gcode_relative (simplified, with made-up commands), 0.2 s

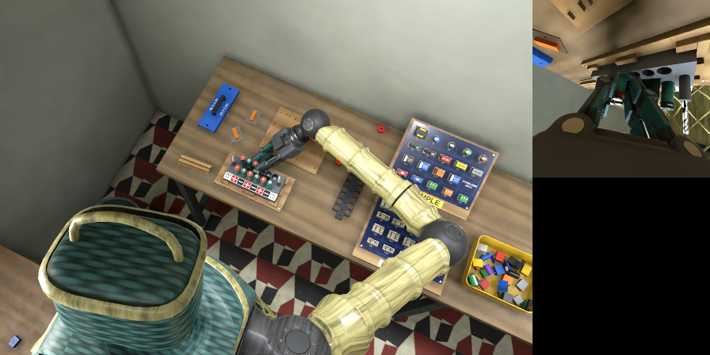R 601 26 876, -44 55 -71, -77 -64 -1, 22. Base. Camera 64 -168 2269, 33 11 -94, 34 -94 1

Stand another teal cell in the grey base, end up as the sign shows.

G91 G1 X3.4 Y-3.7 Z8.5 A-1.0 B-1.0 C0.5 S22.2
